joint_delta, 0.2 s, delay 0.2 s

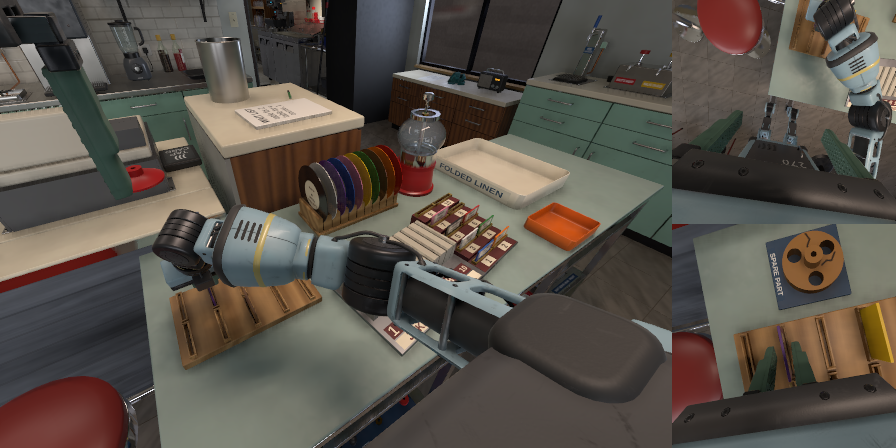R joints 86 4 -68 61 41 -81 52, 651 -24 66, 40 -1 -92, -1 -100 0, 22. L joints 138 16 -69 92 -59 115 -92, 362 48 465, 0 0 -100, 0 -100 0, 110. Torso joints 464. Base. Head -32 38. Camera 150 -46 554, 67 -42 -62, -53 -85 0

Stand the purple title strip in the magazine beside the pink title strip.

R487496496487491518498500
